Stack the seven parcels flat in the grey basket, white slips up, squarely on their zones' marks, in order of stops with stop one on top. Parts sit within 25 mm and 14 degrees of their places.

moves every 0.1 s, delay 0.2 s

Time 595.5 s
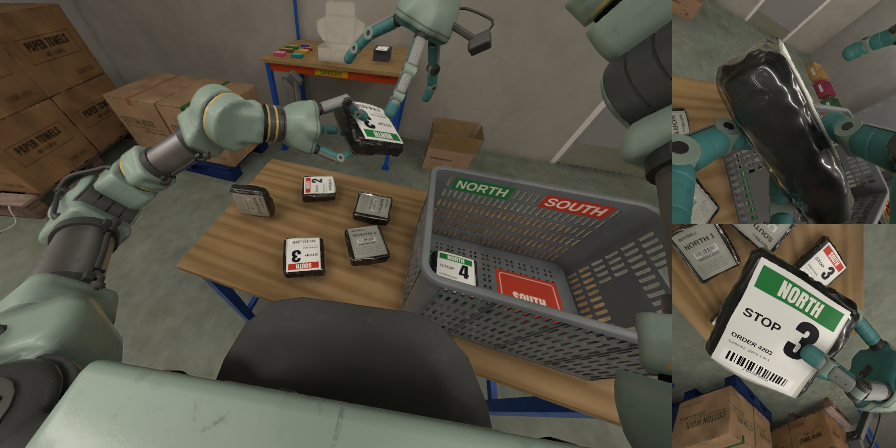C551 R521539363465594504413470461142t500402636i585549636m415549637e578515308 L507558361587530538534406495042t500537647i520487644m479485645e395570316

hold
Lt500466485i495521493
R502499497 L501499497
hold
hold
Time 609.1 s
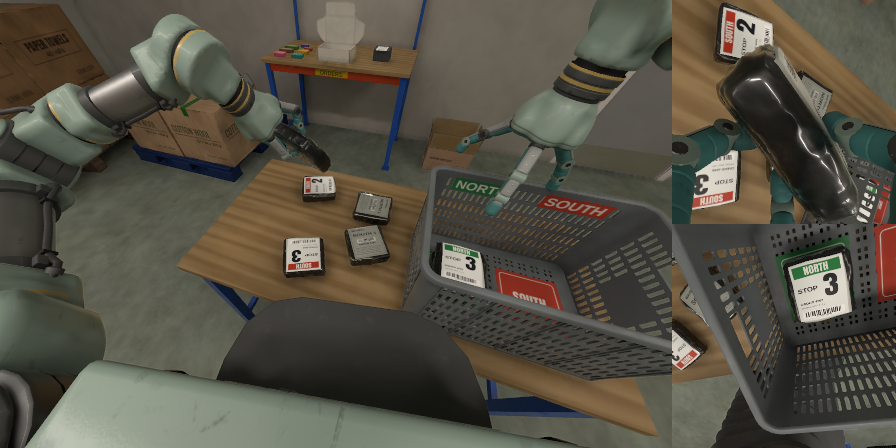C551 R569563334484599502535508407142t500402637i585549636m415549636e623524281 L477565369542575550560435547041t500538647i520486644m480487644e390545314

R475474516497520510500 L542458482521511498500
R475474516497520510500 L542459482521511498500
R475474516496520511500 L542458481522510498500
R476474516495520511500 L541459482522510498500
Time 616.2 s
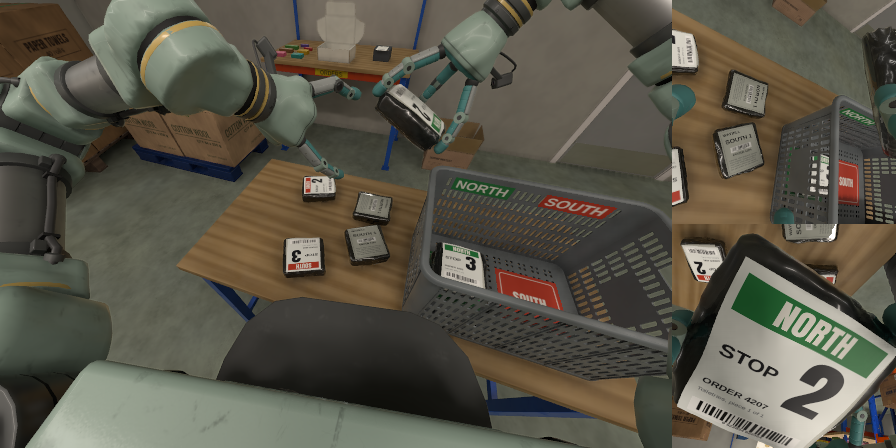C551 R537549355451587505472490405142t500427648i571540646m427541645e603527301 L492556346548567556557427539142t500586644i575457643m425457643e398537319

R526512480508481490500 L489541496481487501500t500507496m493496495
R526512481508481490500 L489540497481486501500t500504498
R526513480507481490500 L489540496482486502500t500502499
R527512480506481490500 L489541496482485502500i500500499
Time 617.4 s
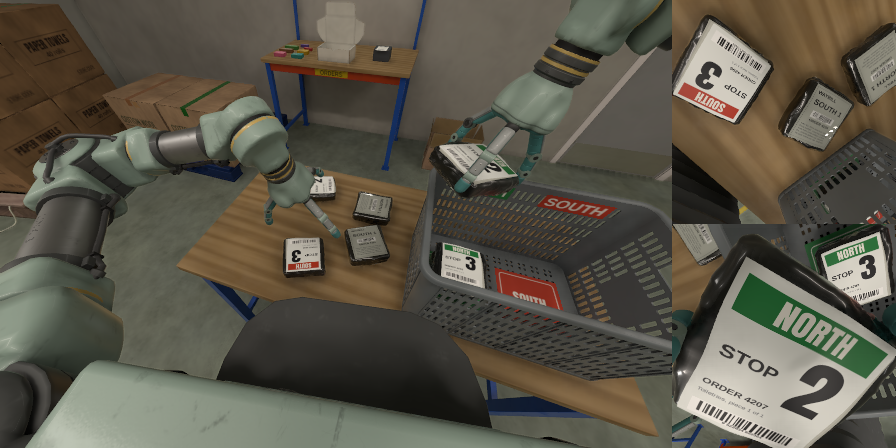C551 R565564336481598502540510409142t500427648i571540646m427541645e621525284 L481600342519595523522473594142t500598637i585451636m415451637e401557322

R525513481502479491500 L489542497487482507500
R524515481501479491500 L489543497487482508500
R522520483500479492500 L490549497489483508500
R519526485500479493500 L491552497490486507500
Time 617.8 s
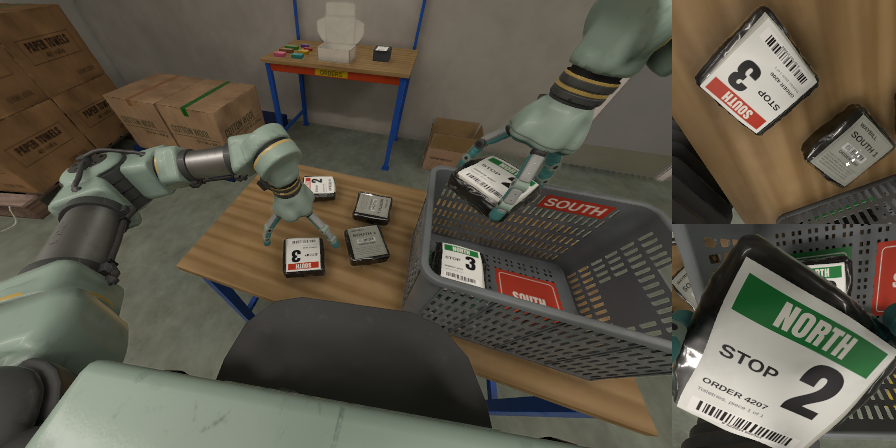C551 R576570329493600501565505424142t500427648i571540646m427541645e625525278 L476617341506600507500493600142t500598637i585451636m415451637e403564323

R514535489500478495500 L494546498494491505500
R510543491500478496500 L496535499
R506551494500478497500 L499519499
R503556496500478499500
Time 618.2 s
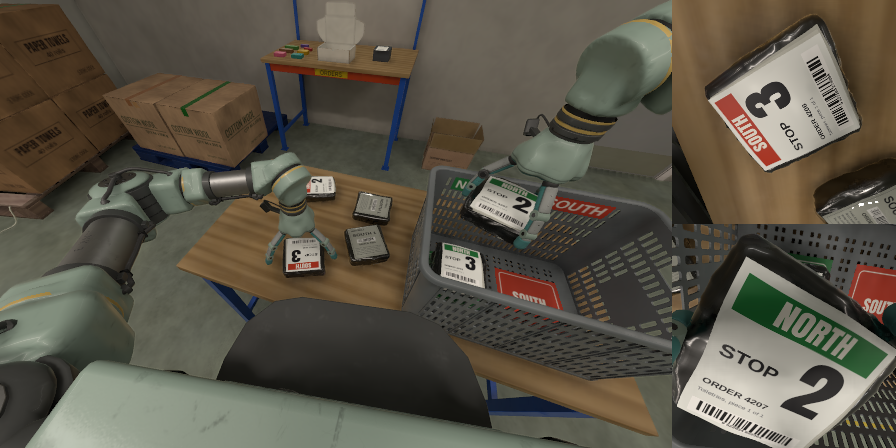C551 R581581326499600500581501441142t500427648i571540646m427541645e629529274 L474632340500600500489500599142t500598637i585451636m415451637e406573322

R500560498500480500500
R499558499500482500500
R499548498500488500500
R499534499
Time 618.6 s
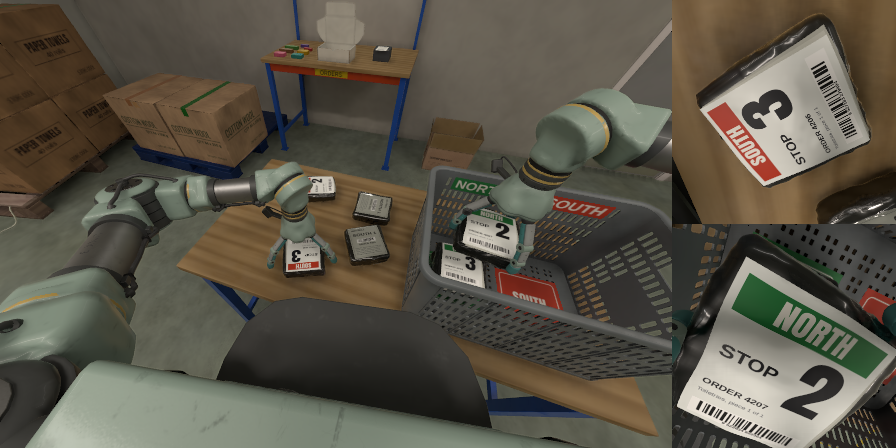C551 R582603325500600499593500463142t500427648i571540646m427541645e631539275 L474634340500600500490500599142t500598637i585451636m415451637e406574322

R499517499501498500500
hold
hold
hold
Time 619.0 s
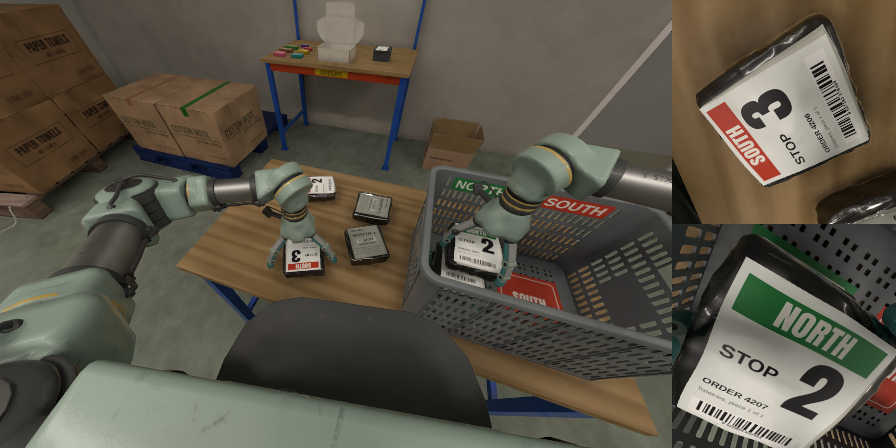C551 R582612325500600500595500469142t500427648i571540646m427541645e631544276 L474634340500600500490500599142t500598637i585451636m415451637e406574322

L499499499500499500500
hold
R499496499
R499495500
hold
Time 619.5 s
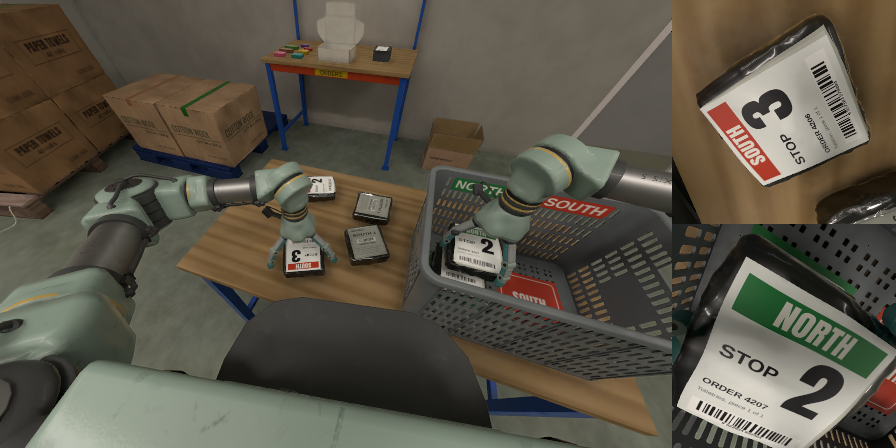C551 R582612325500600500595500469142t500427648i571540646m427541645e631544276 L474634340500600500489500599142t500598637i585451636m415451637e406574322

hold
Ri460478505m538477506
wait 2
R499503499 L499506500
R499510499 L499513500
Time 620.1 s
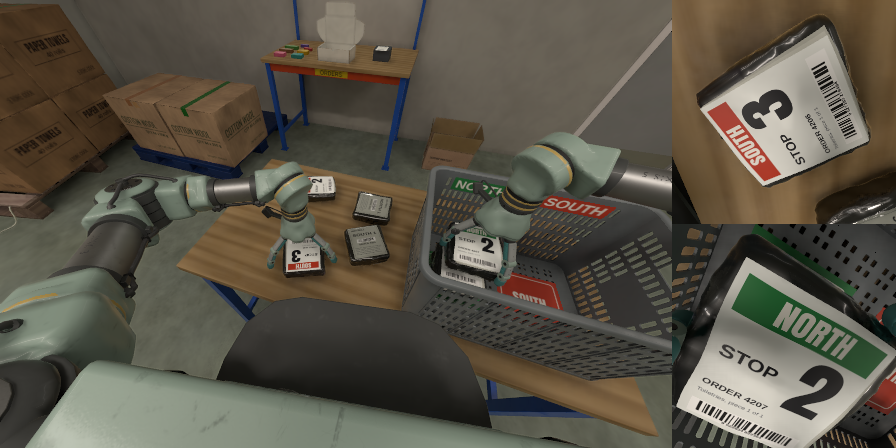C551 R582612326500600500595500469142t500427648i571540646m427540645e631544276 L474634340500600500489500599142t500598637i585451636m415451637e406574322

R499519499 L498523500
R499523500 L499526499t500494504i497502503m505503504
R499521500t500531502i461477505 L499524499t500486509i491505508m512507509
R499515500 L499517499t500487508i490506507m512507508
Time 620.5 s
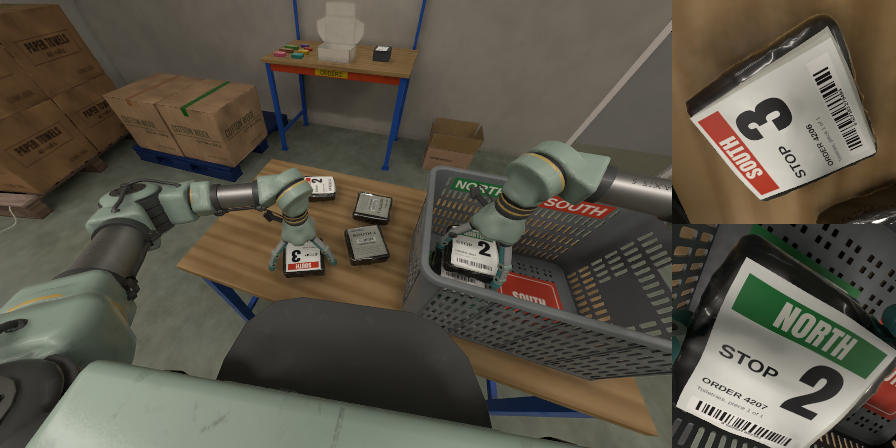C551 R582619326500600500595500469142t500427648i571540646m427540645e631547277 L474642340500600500489500599142t500595639i583452638m418453639e406578320

R499508499 L499509499t500489506i489506508m512506506
R499504499t500523503i471483506m529483507 Lt500492503i489506505m511506503
R499500499t500508502i490494504m510494504 Lt500494501i491506503m509505502
R500498499t500499500i501500500m499500500 Lt500495500i501499499m502501501
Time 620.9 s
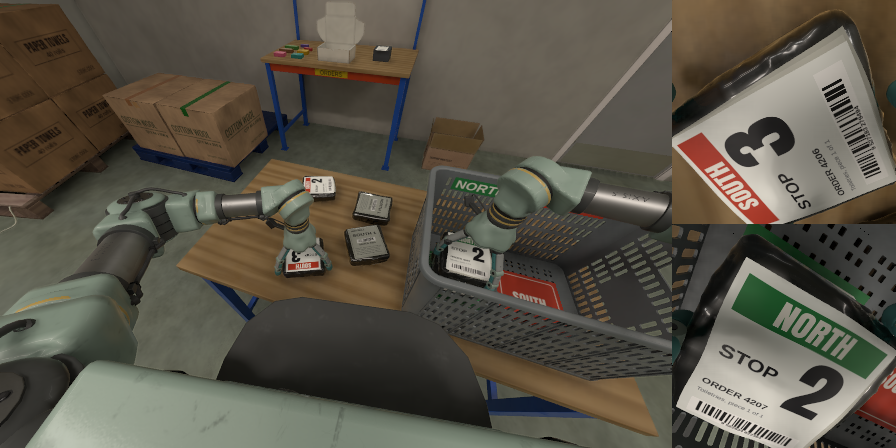C551 R581622326500600500595500469142t500427648i571540646m426540645e630549277 L474646340500600500489500599142t500581647i574458645m429459645e406581320

Rt500498500i502501500m499501500 Lt500501499i495501502m505501502
R500498499501500500500t500498501i502501500m498501500 Lt500496502i479510507m521510505
Rt500497500i502502499m498502499 Lt500483505i462521508m537521505
Rt500487494i507505494m494505494 Lt500472505i452526505m547526502
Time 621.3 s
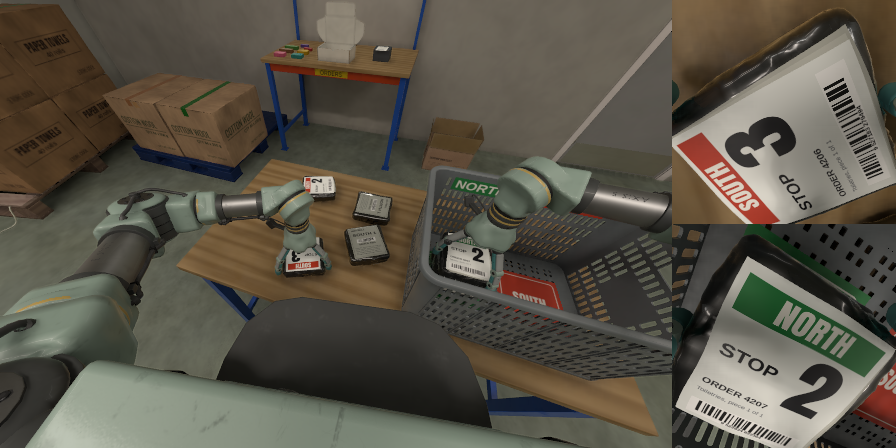C551 R582622326500600500595500469142t500423649i574541645m423542644e630549277 L474646340500600500489500599142t500579647i572461646m431462646e407581320

Ri506505495m497504496 Li453523504m547523502
Rt500491495i503503498m499502499
Rt500496498i500501500 Lm548522501
R499499499t500498499
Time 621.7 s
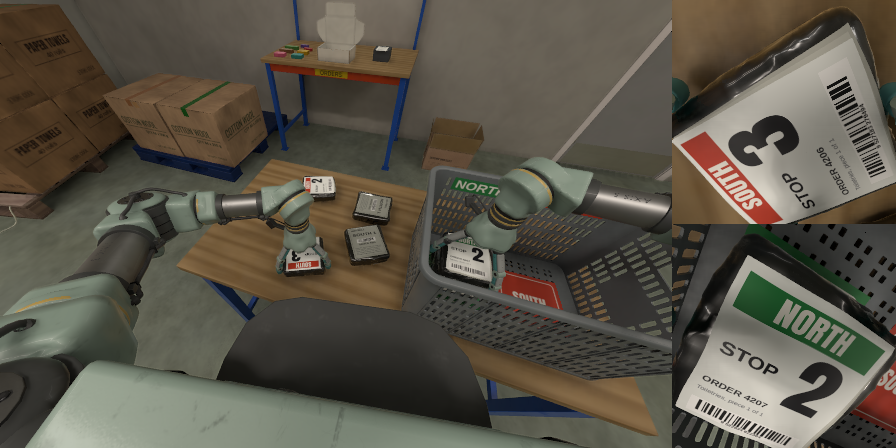C551 R582622326499600500595501469142t500411643i580546641m420546640e631550277 L474646340500600500489500599141t500578647i570462646m431464646e407581320

R499500499
Rm501500500
hold
hold
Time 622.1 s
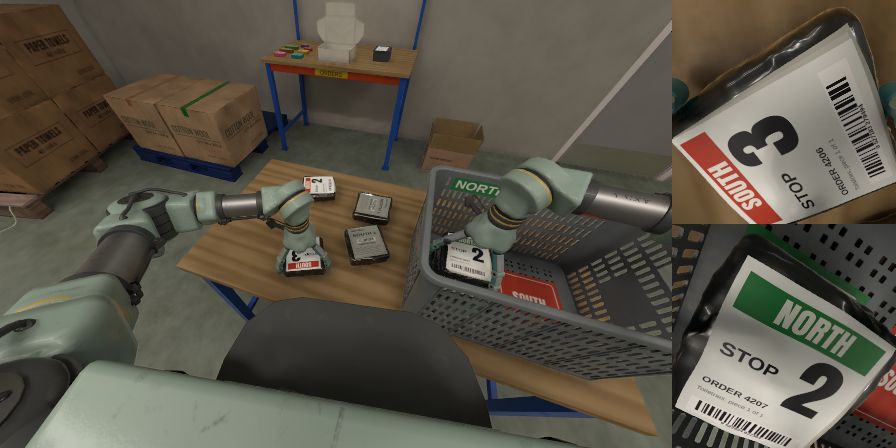C551 R582623326500600500595501469142t500409642i579546641m421545641e631550277 L474646340500600500489500599141t500578647i570462646m431464646e407581320

hold
R499490499 L499490499
R499480499 L500480499500501499500
R499463499 L503465501500506499500
R500451499 L506456503500512499500
R500441499 L509458505500517500500
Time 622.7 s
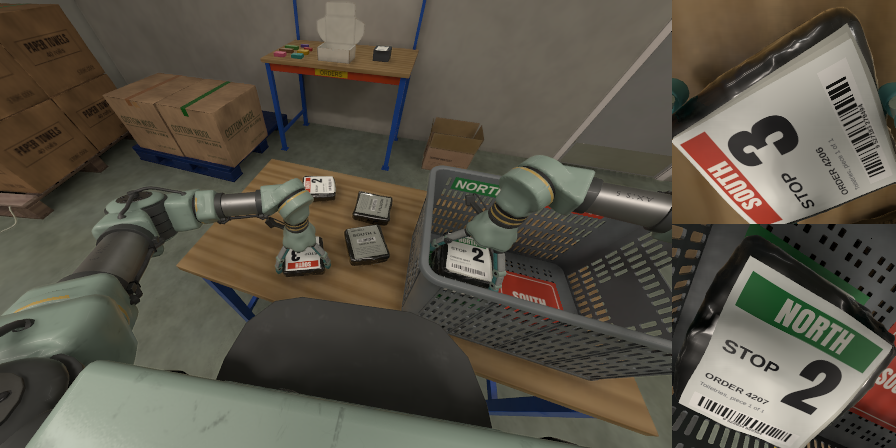C551 R582619326500600500595501469142t500409642i579546641m421545641e631547276 L474642340500600500489500599141t500578647i570462646m431464646e406578320

R500438499 L511466505500521500500i455522504m549521501
R499436499e495464498 L512476505500522500500
R500437500 L513479506501523500500
R502438501 L513481506501523500500
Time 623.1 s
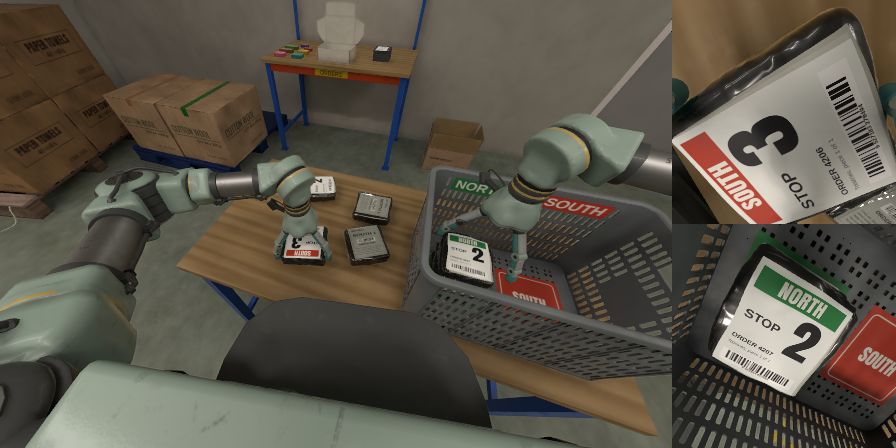C551 R582599326499600501595501469142t500409642i579546641m421545641e631536274 L477630342501600500510500599141t500578647i571462646m431463646e409569325

R505442501 L512481506501523500500
R509455503 L512481506500523500500
R512471504499500499500 L512480506500522500500
R509487503 L513480506500522500500
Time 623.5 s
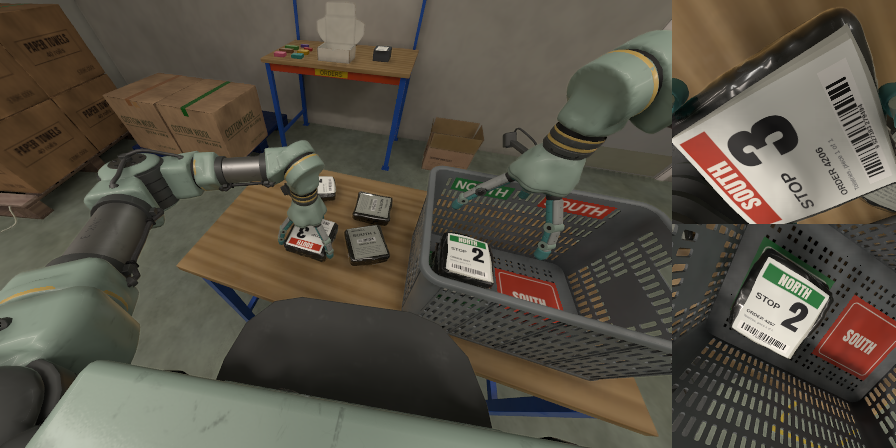C551 R583576327499600501595501469142t500409642i579546641m421545641e629525272 L482623345500600500541500591141t500578647i571462646m431463646e414562327

L513481506500522500500
L512481506501523500500
L512481505501523499500
L511480506501523499500
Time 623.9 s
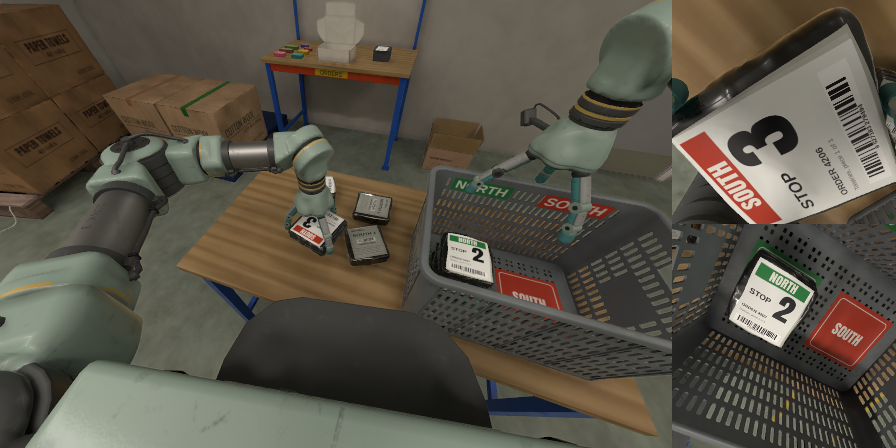C551 R586573328500600499595500469142t500409642i579546641m421545641e628523272 L486617347500600500562500579141t500578647i571462646m431463646e418556330

L512481505500523500500
L512481506500523500500
L512481506500522500500t499473504i455521504
L512481506500522500500
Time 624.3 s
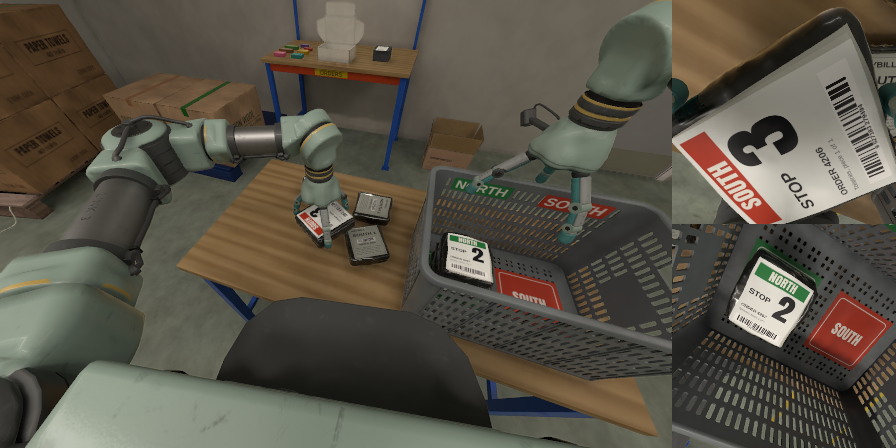C551 R586573328500600500595500469142t500409642i579546641m421545641e628523272 L490611349500600500581500558141t500578647i571462646m431463646e423550331

R499498499 L512480506501522500500
L512481505501523500500
L512480505500523499500
L512481505500523500500
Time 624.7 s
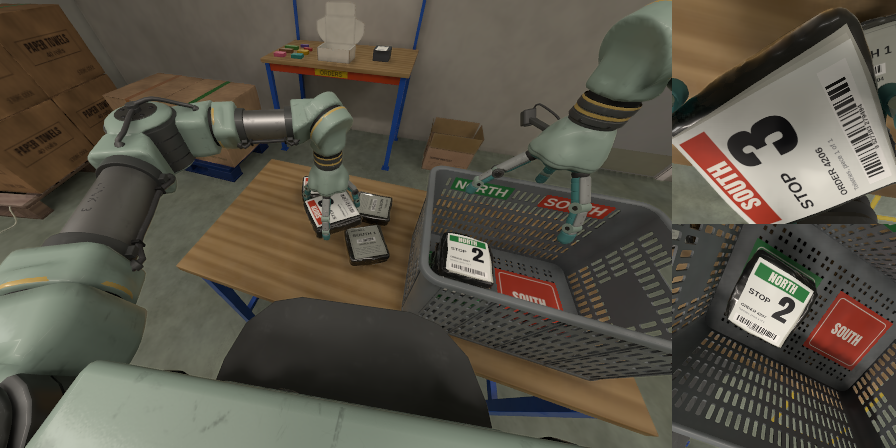C551 R586573328500600500595500469142t500409642i579546641m421545641e628523272 L495605352500600500594500534141t500577647i571462646m431463646e428544332

L511481506500523500500
L511481506501523500500
L511481506500522499500
L512480506500522499500
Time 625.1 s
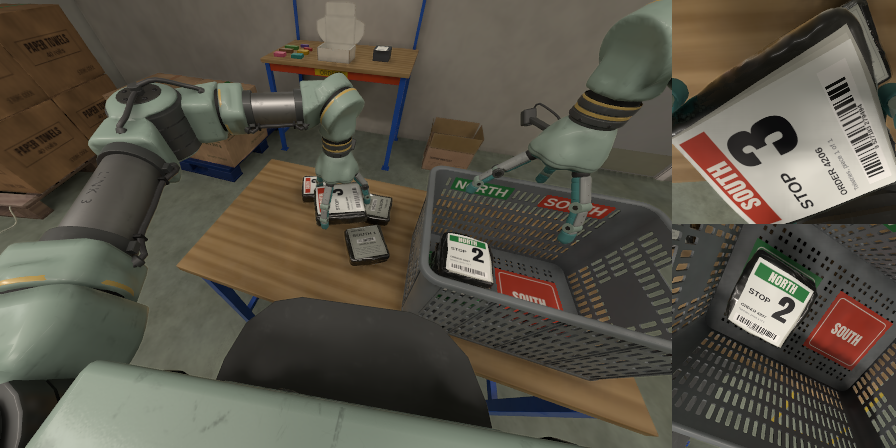C551 R586573328500600500595500469142t500409642i579546641m421545641e628523272 L499599354500600500600500506141t500577647i571462646m431463646e433538332

L512481505500523500500t499474504i454520504m550522501
L512480506501523500500
L512481505501523500500
L511480506501522500500
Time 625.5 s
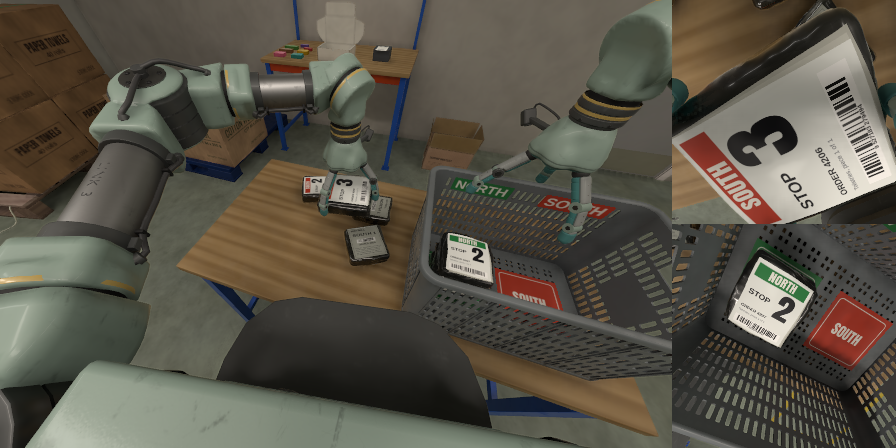C551 R586573328500600500595500469142t500409642i579546641m421545641e628523272 L504593356500600500598499478141t500577647i571462646m431463646e438532332

L511481505500523500500
L511481506500523500500
L512481505500523499500
L512481505500522499500
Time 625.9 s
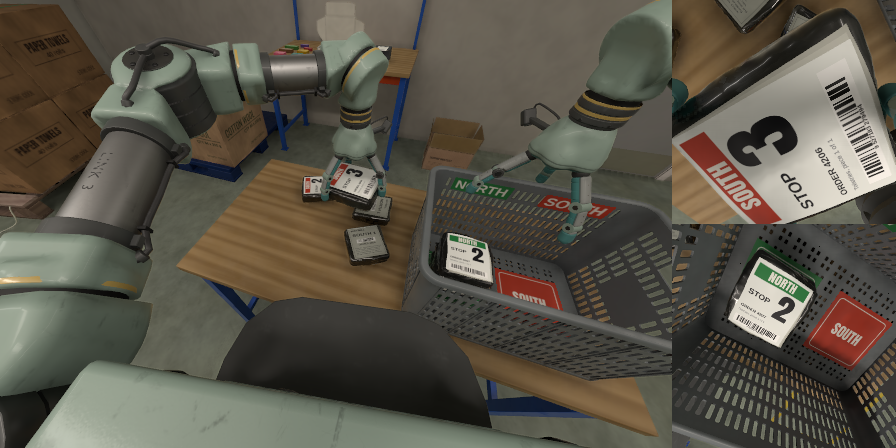C551 R586573328500600500595500469142t500409642i579546641m421545641e628523272 L509587359500600500586500449141t500577647i571462646m431463646e444527331

L512480505500523500500
L511481505501523500500
L511480506501523500500
L511481505500523500500
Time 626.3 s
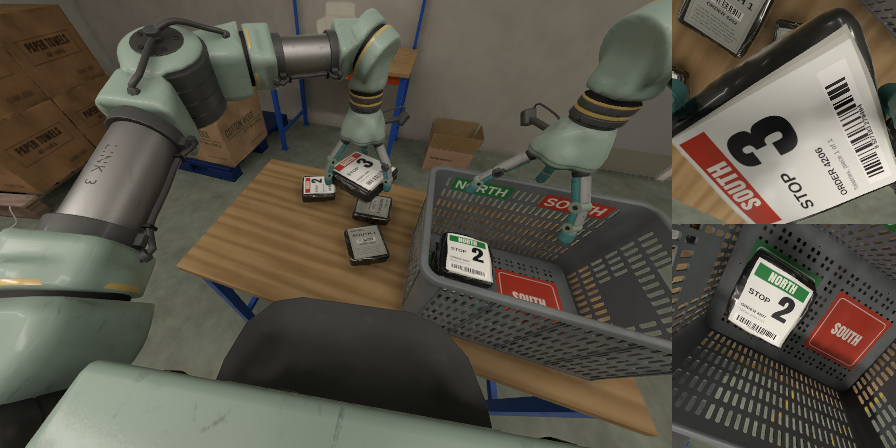C551 R586573328500600500595500469142t500409642i579546641m421545641e628523272 L513581361500600500571499429141t500577647i571462646m431463646e450523329

L511481506500522500500
L512481505500522500500
L511482505501521499500
L508484504501518499500
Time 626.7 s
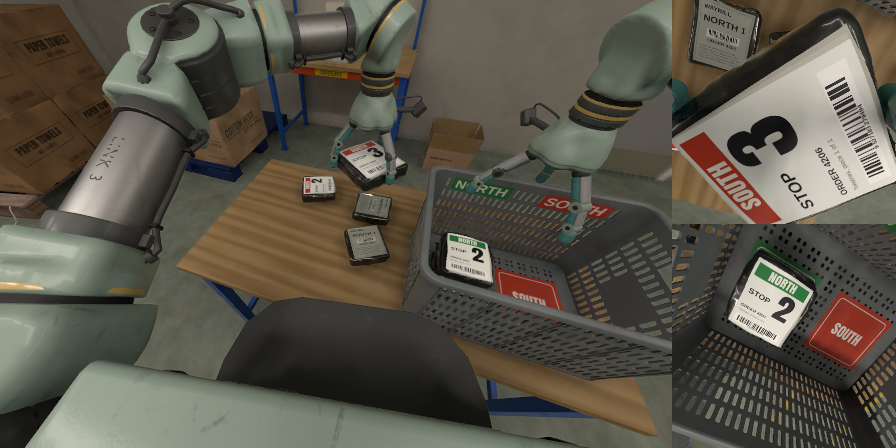C551 R586573328500600500595500469142t500409642i579546641m421545641e628523272 L518575364500600500546500411141t500577647i571462646m431463646e457519327

L505489502500513500500
L502493501500507500500
Lt499475504i455520504m551521501
hold
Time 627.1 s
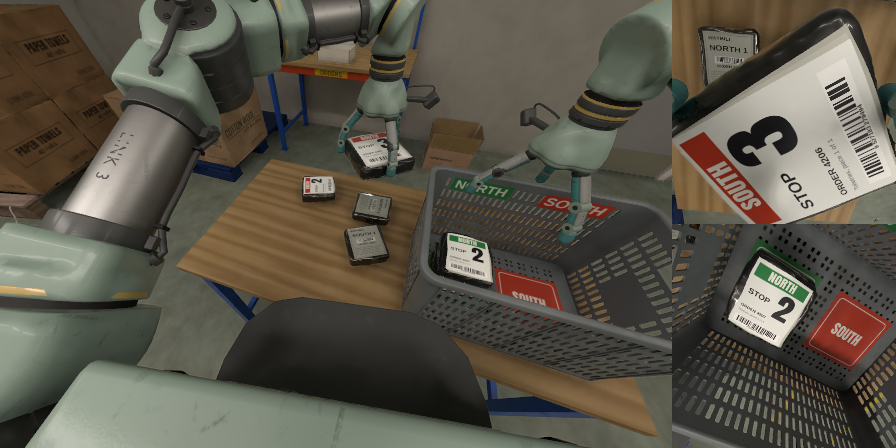C551 R586573328500600500595500469142t500409642i579546641m421545641e628523272 L520571366500600500530500405141t500577647i571462646m431463646e462517326

hold
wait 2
L497498498
hold
hold
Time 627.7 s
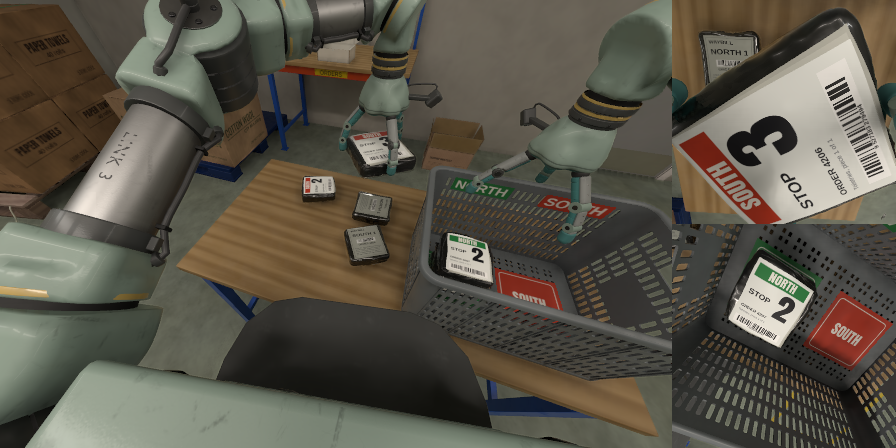C551 R586573328500600500595500469142t500409642i579546641m421545641e628523272 L521570366501600500529500404141t500577647i571462646m432463646e462517326

L498498498
hold
hold
B500499499
Lt499475504i454519504 B500497493
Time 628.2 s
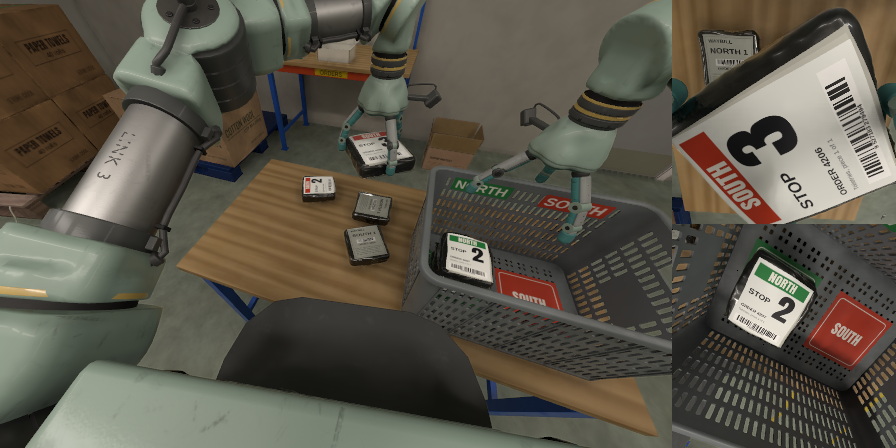C551 R586573328500600500595500469142t500409642i579546641m421545641e628523272 L520571366501600500529500404141t500577647i571462646m432463646e461517326

Lt499475504m552522500 B500492481
Lt499475504 B500486466
Lt499475504 B499479452
Lt499475504 B499474440
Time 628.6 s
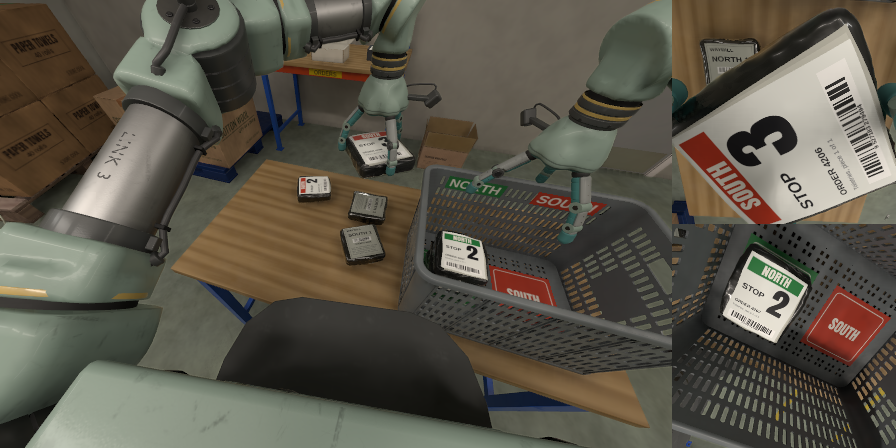C551 R586573328501600499595499469142t500409642i579546641m421545641e628523274 L521571366501600500529500404141t500577647i571461646m432463646e460517325

Lt499475504 B499470430
Lt499475504 B499467423
Lt499476504 B498465419
Lt499476504 B498464418
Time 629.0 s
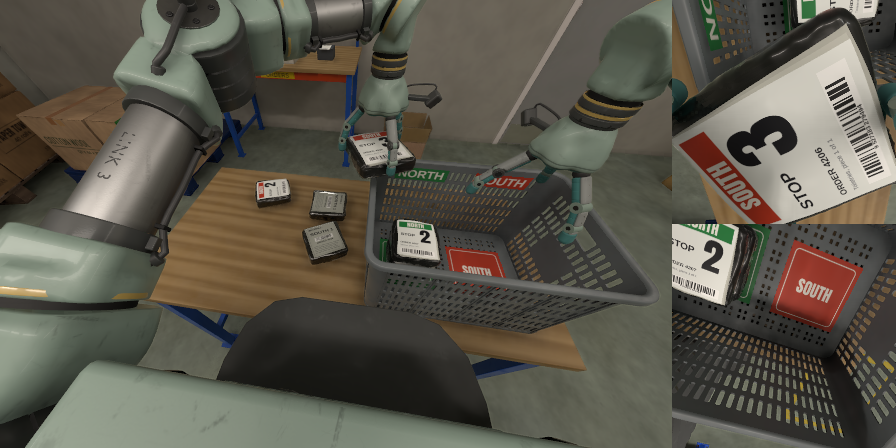C551 R586573328500600499595500469142t500409642i579546641m421545641e625523275 L521571365501600500529500404141t500577647i571461646m432463646e457517324

Lt499476504 B498465419
Lt499476504 B498467423
Lt499476504 B498470430
R497498499 Lt499476504 B498474440
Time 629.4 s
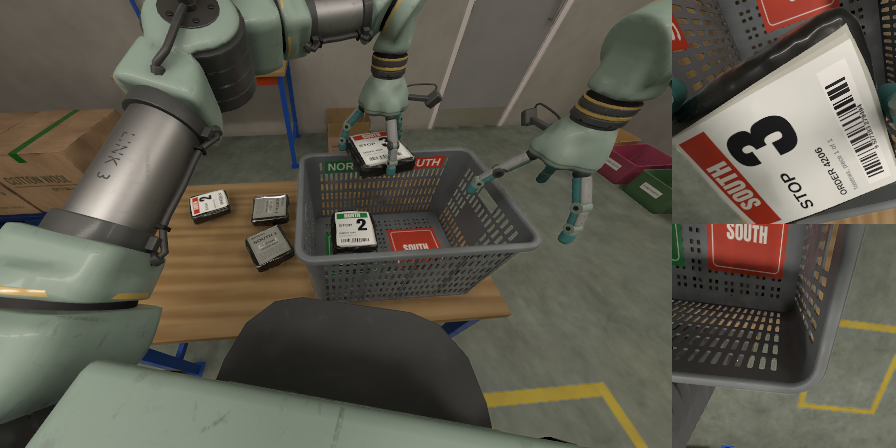C551 R585573328500600500595500469142t500409642i579546641m421545641e624523275 L520571365500600500529500404141t500577647i571461646m432463646e456517325

L496498499t499476504i454518504 B499479452
Lt499476504 B500485465
Lt499476504 B500492479
Lt499476504
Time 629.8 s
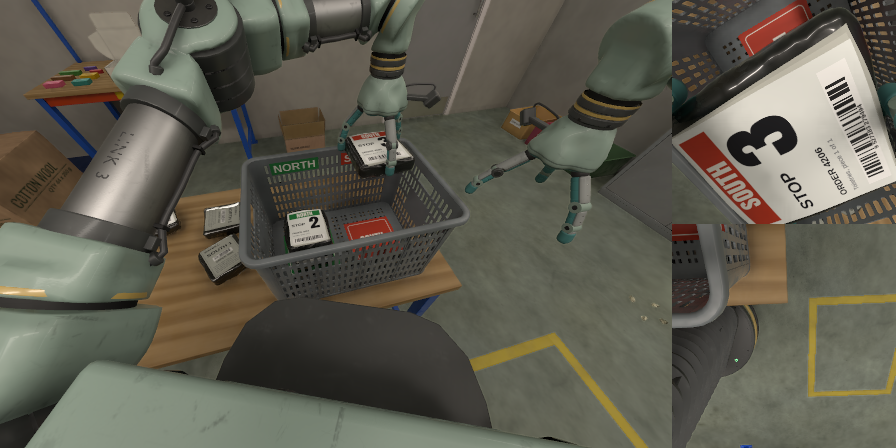C551 R585573328500600500595500469142t500409642i579546641m421545641e626523273 L520570366500600500529500404141t500577647i571461646m432463646e460517326

Lt499476504
Lt499476504
Lt499476504
Lt499476504
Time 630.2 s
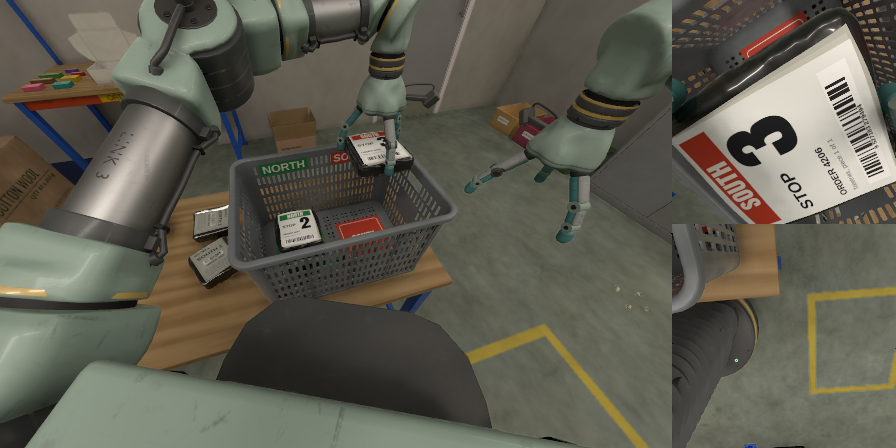C551 R585573328500600499595499469142t500409642i579546641m421545641e628523272 L520571366501600500529500404141t500577647i571461646m432463646e461517326

Lt499476504
Lt499476504
Lt499476504
Lt499476504
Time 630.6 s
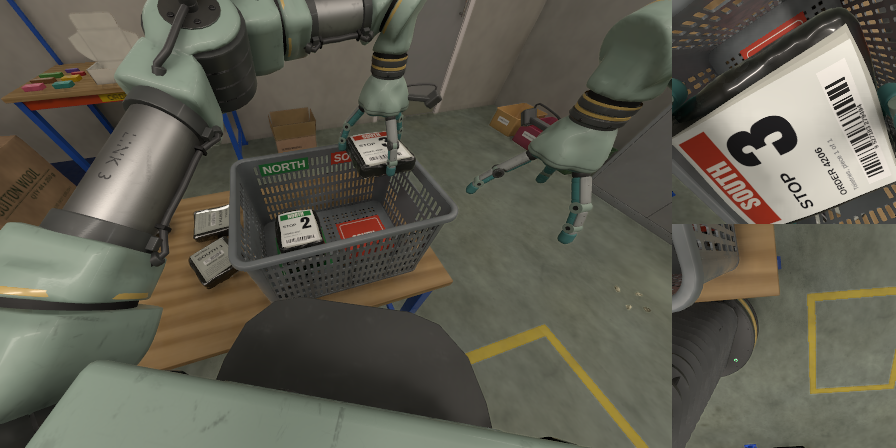C551 R586573328500600500595500469142t500409642i579546641m421545641e627523272 L520571366501600500529500404141t500577647i571461646m432463646e461517326

Lt499476504m553522500
Lt498476504
Lt498476504
L499501497t498476504
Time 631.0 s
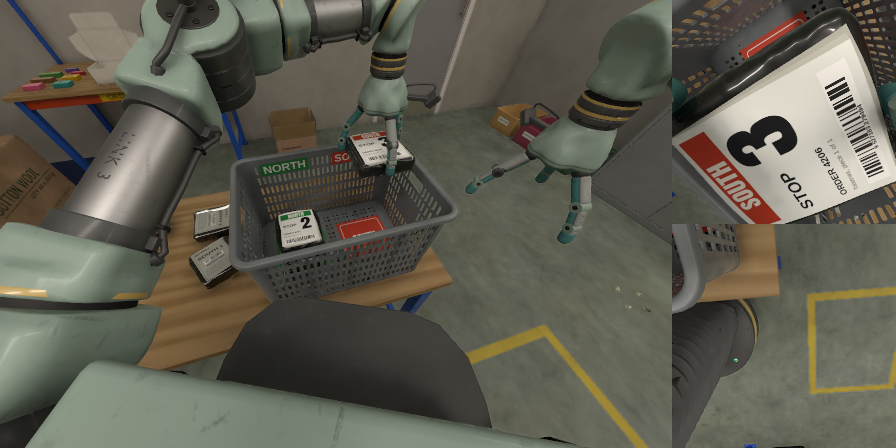C551 R586573328500600500595500469142t500409642i579546641m421545641e628523272 L520571366501600500529500404141t500577647i571461646m432463646e461517326

L498509496t498476504
L498522494t498476504
L498538495t498477504
L499551496500500501500t498477504
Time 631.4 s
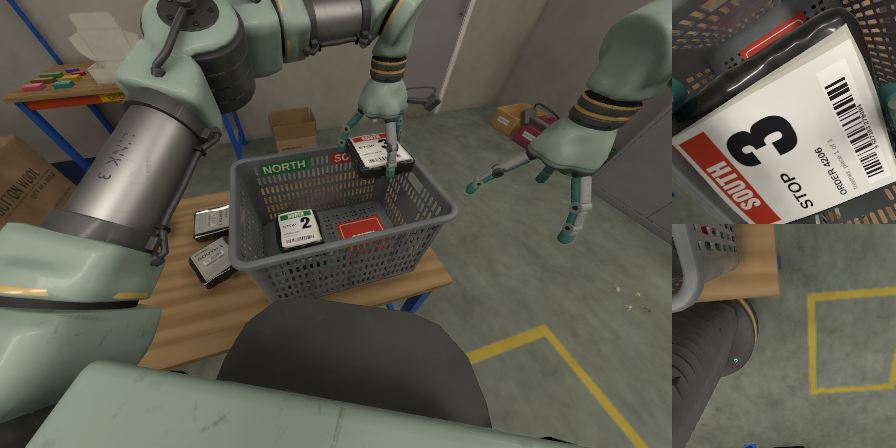C551 R586573328500600500595500469142t500409642i579546641m421545641e628523272 L520576365501600500529500404141t500577647i571461646m432463646e460519327

L499558498t498477504
L499561498t498477504
L499561498t498477504
L499561498t498477504
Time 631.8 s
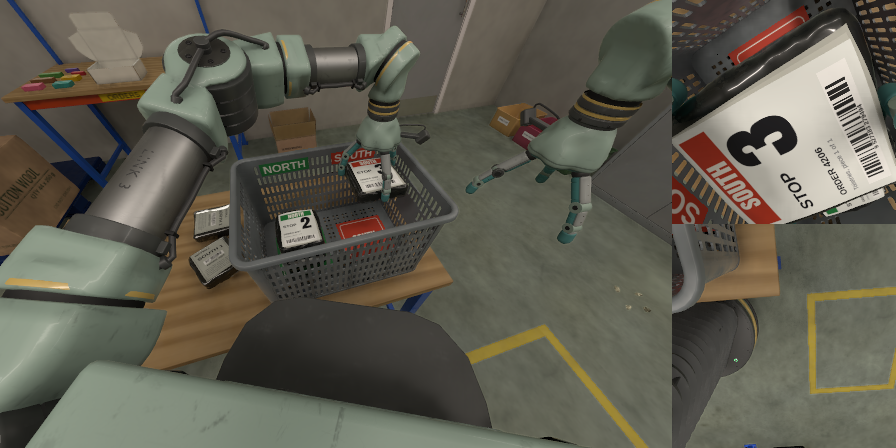C551 R586573328500600500595500469142t500409642i579546641m421545641e628523272 L520594364499600500529500404141t500577647i571461646m432463646e458530330

L499560499t498477504
L499560499t498477504
L499559499t498477504
L499553498t498477504
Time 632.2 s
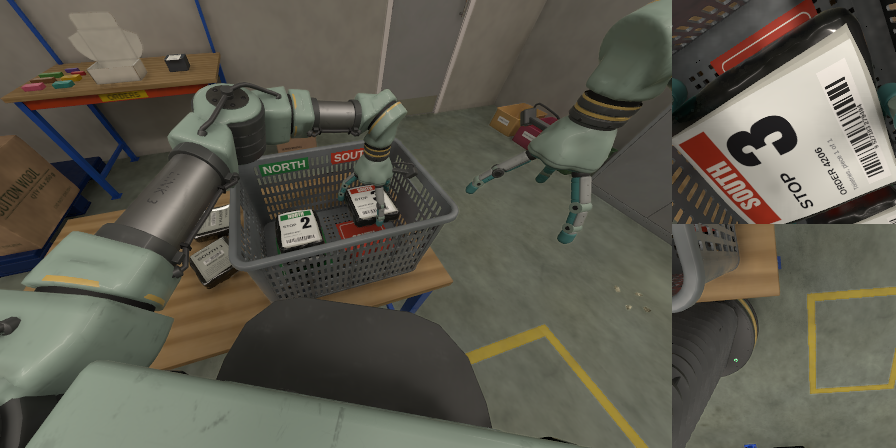C551 R586573328500600500595500469142t500409642i579546641m421545641e628523272 L520616364500600500529500404141t500577647i571461646m432463646e459544333

L499540499t498477504i455517504
L498525499t498477504
Lt498477504
Lt498477504
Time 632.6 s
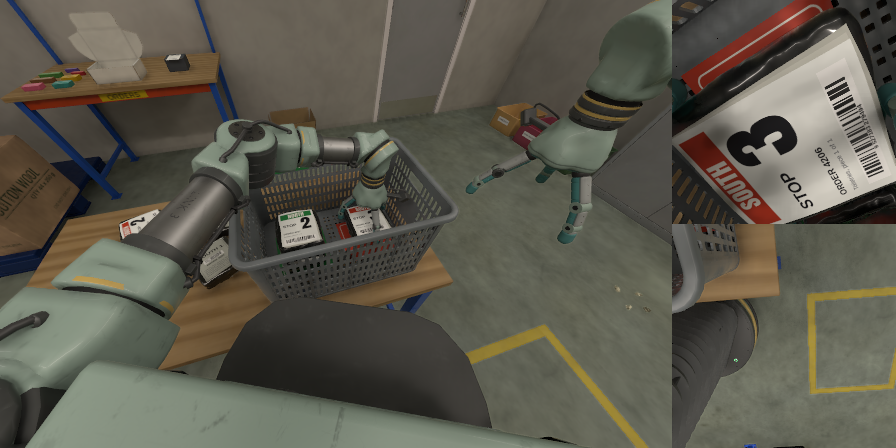C551 R586573328500600500595500469142t500409642i579546641m421545641e628523272 L520633364500600500529500404141t500577647i571461646m432463646e460555332

Lt498477504
Lt498477504
Lt498477504i454517504
Lt498477504
Lt498477504
L499497499t498477504
Lt498477504m554522500
Lt498477504
Lt498477504
Lt498478504
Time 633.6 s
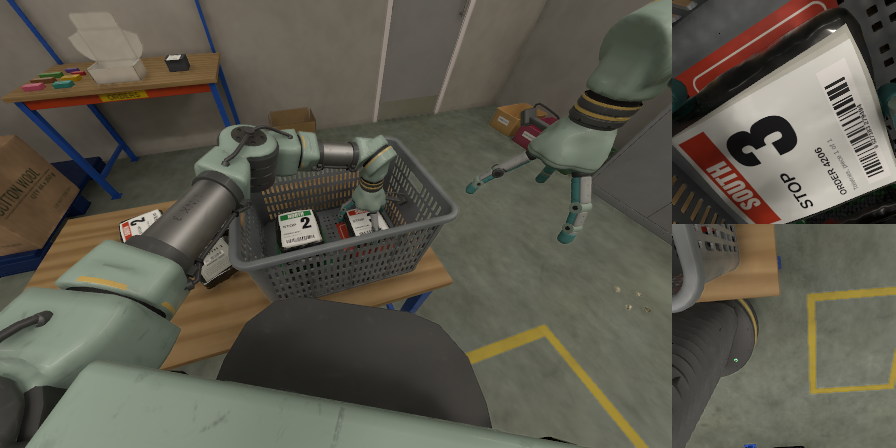C551 R586573328500600500595500469142t500409642i579546641m421545641e628523272 L520633364500600500529500404141t500577647i571461646m432463646e460555332

Lt498478504
L499498499t498478504
L499503499t498478504
L499509498500500499500t498478504
L499518498t498478504
L499522498t498478504
L499521499t498478504e506521497
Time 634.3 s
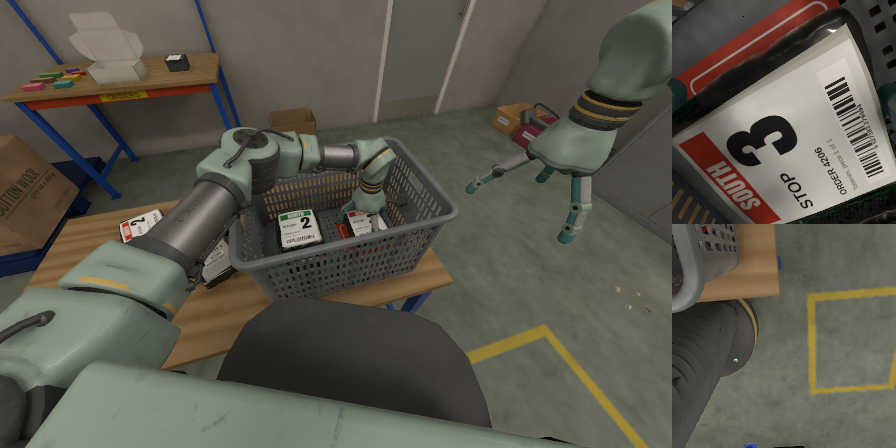C551 R586573328500600500595500469142t500409642i579546641m421545641e628523272 L520637364500600500529500404141t500577647i571461646m432463646e460558332

L499516499t498478504
L499509499t498478504
L498505499t499483504i465516506m542520503
Lt499493502i486505504m516507504
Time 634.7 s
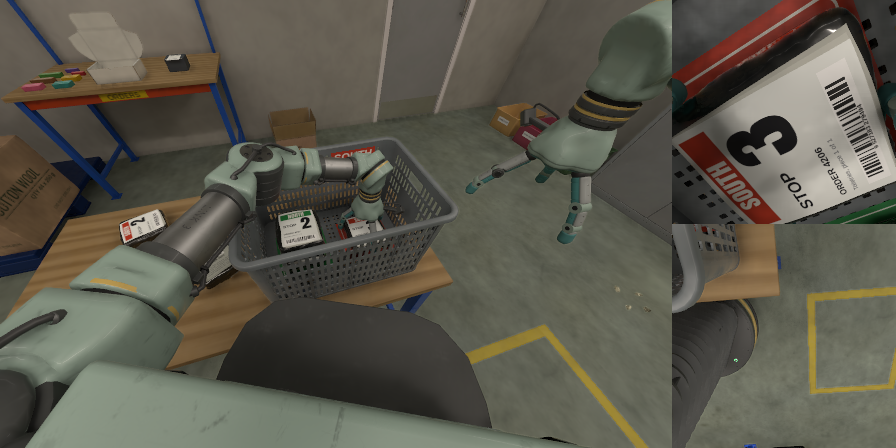C551 R586573328500600500595500469142t500409642i579546641m421545641e628523272 L520644364500600500529500404141t500577647i571461646m432463646e461564332

L499500498t500501500i500499500m500499500
Lt500502500i501499500m499499500
Lt500503500i502499500m498499501
Lt500503499i502499499m498498500
Lt500510495i507495495m491494495
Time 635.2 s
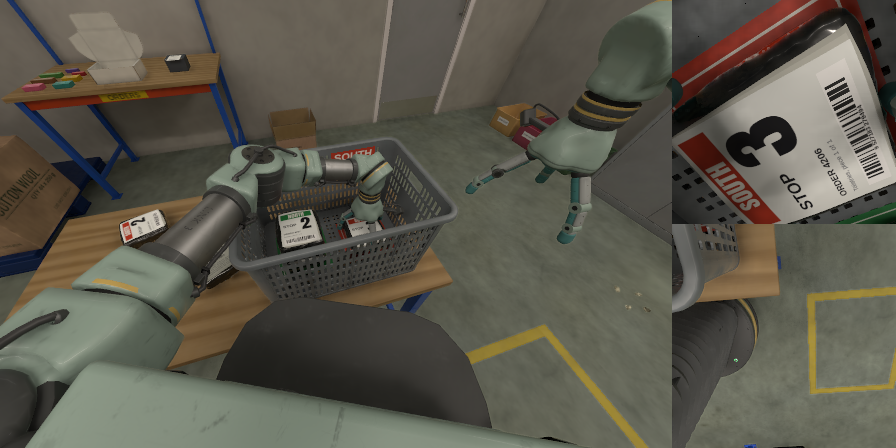C551 R586574328500600500595500469142t500409642i579546641m421545641e628523272 L521644364500600500529500404142t500580647i574460645m429461645e461564332

Li506494495m493494495
Li503496497
L499493499i500499500m499498499
L499486499t500501499i499500501
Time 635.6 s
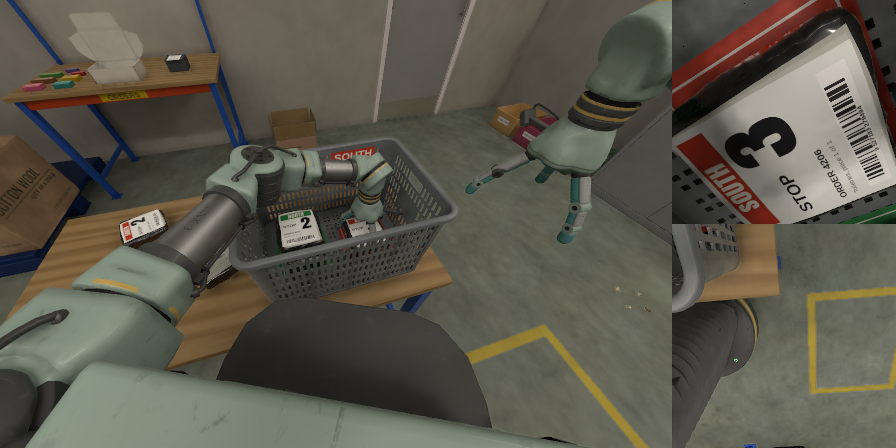C551 R586574328500600500595500469142t500409642i579546641m421545641e628523272 L520644364500600500529500404142t500590642i580454640m421455641e461564332

L499472499
L498458499
L498445499
L498439500
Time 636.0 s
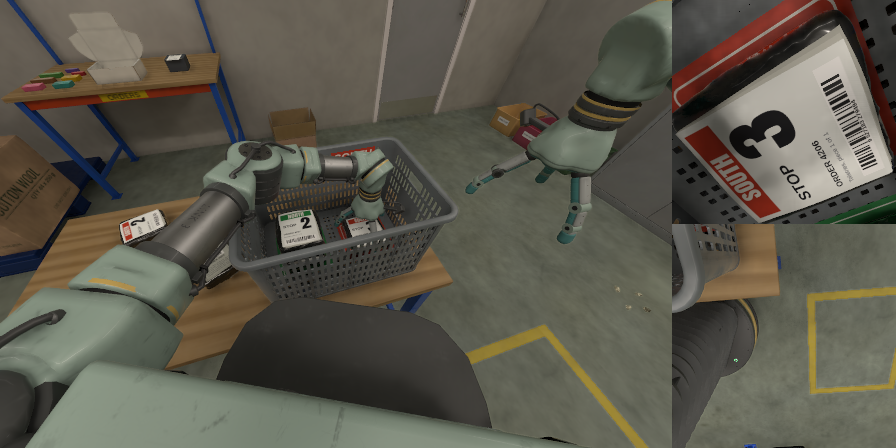C551 R586574328500600500595500469142t500409642i579546641m421545641e628523272 L521637364500600500529500404142t500591641i579454641m421454641e460559332

L499438499
L499438499
L499438498
L499437499
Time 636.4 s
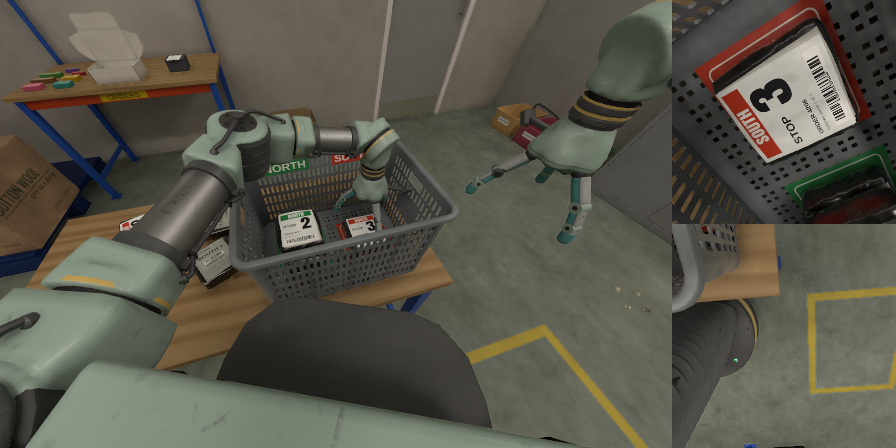C551 R586573328500600500595500469142t500409642i579546641m421545641e628523272 L520616364501600500529500404142t500591641i579454641m421454641e458544333

L499437499
L499438499
L498439499
L498441498
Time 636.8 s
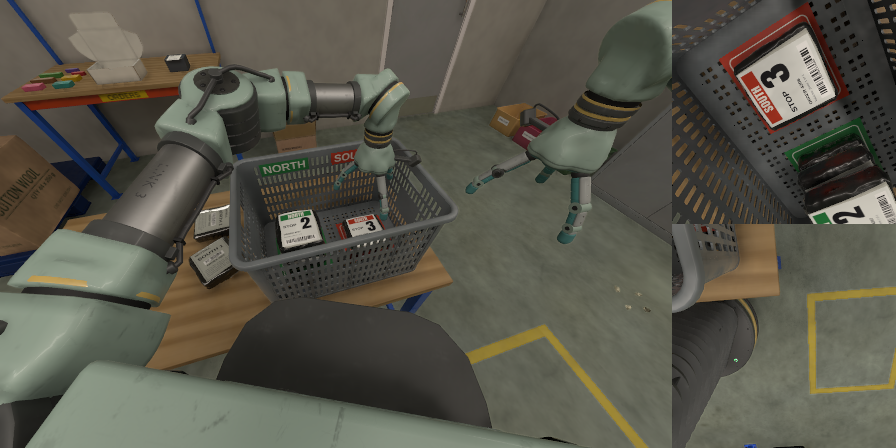C551 R586574328500600500595500469142t500409642i579546641m421545641e628523272 L520597364501600500529500404142t500591641i579454641m421454641e458530331

L498449499
L499461498
L499477499
L499489499
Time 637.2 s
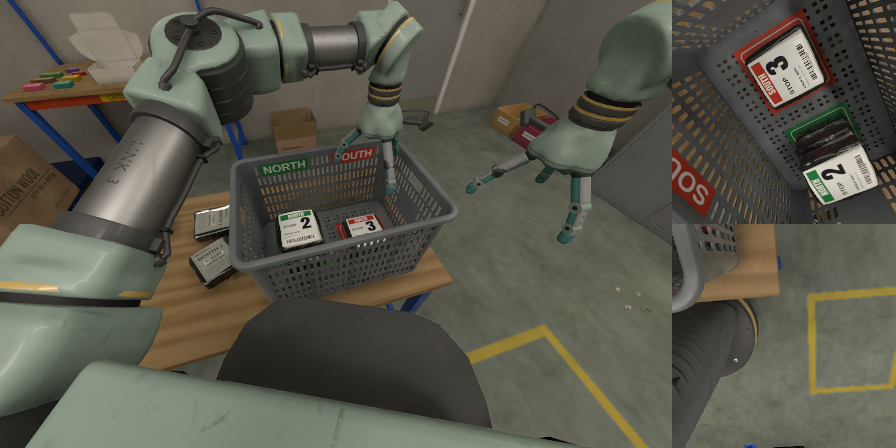C551 R586573328500600500595500469142t500409642i579546641m421545641e628523272 L520577364501600500529500404142t500591641i579454641m421454641e460519327

hold
hold
hold
hold
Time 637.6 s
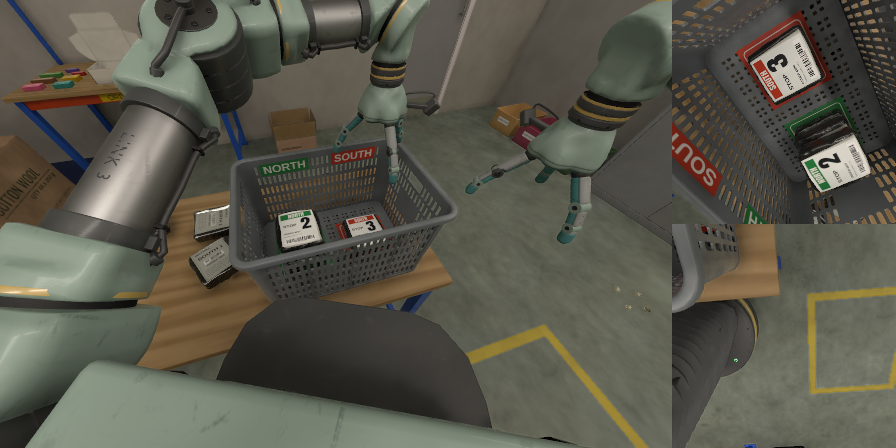C551 R586574328500600500595500469142t500409642i579546641m421545641e628523272 L520573364500600500529500404142t500591641i579454641m421454641e460518326

hold
L498499498
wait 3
B500501501
B499504510
B497510525
